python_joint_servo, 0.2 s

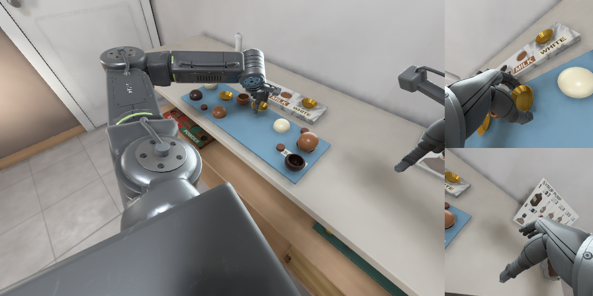R joints 138 5 -112 100 -83 67 -88, 467 74 206, 0 0 -100, 100 0 0, 81, tips 13 -10 103, 18 89 104, 3 90 105, -11 90 102, -24 88 86. L joints 74 93 -76 117 57 -68 64, 451 467 53, 0 0 -100, -85 -53 0, 51, tips 13 -8 105, 20 -72 105, 5 -71 105, -8 -34 52, -18 -33 47. Torso joints 579. Base. Camera 88 70 444, 30 56 -77, 88 -47 0
right.servo_j([2.401, 0.090, -1.963, 1.751, -1.444, 1.173, -1.543])
right.gripper.move(0.081)
right.move_thumb(0.013, -0.010, 0.103)
right.move_index(0.018, 0.089, 0.104)
right.move_middle(0.003, 0.090, 0.105)
right.move_ring(-0.011, 0.090, 0.102)
right.move_little(-0.024, 0.088, 0.086)
left.servo_j([1.283, 1.628, -1.322, 2.051, 0.995, -1.190, 1.110])
left.gripper.move(0.051)
left.move_thumb(0.013, -0.008, 0.105)
left.move_index(0.020, -0.072, 0.105)
left.move_middle(0.005, -0.071, 0.105)
left.move_ring(-0.008, -0.034, 0.052)
left.move_little(-0.018, -0.033, 0.047)
torso.move(0.579)
base.move(0.000, 0.000, 0.000)

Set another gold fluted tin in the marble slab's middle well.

right.servo_j([2.400, 0.090, -1.963, 1.748, -1.444, 1.173, -1.545])
left.servo_j([1.334, 1.513, -1.249, 1.881, 1.070, -1.249, 0.949])
left.gripper.move(0.036)
left.move_thumb(0.013, -0.011, 0.105)
left.move_index(0.020, -0.070, 0.105)
left.move_middle(0.005, -0.070, 0.105)
left.move_ring(-0.008, -0.034, 0.051)
left.move_little(-0.018, -0.033, 0.046)
